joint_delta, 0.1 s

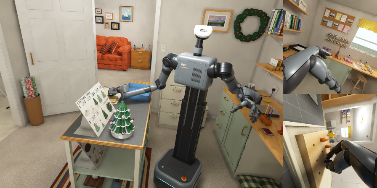R joints -19 18 34 81 -40 -40 29, 233 -759 45, -39 -61 -69, 71 -67 20, 0, tips 16 35 123, 24 58 124, 6 44 69, -13 41 61. L joints -52 17 45 140 -112 29 -136, 369 419 338, 83 -33 -46, -47 -86 -22, 96, tips 17 13 122, 29 -106 123, 6 -107 125, -18 -107 121. Torso joints 797. Base. Camera 1453 450 836, -75 -51 -41, -58 81 5

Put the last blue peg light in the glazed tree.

R476503497573547467448500t502506498i499494498m500500497r500501497 L499500500499502499498500 B500500500
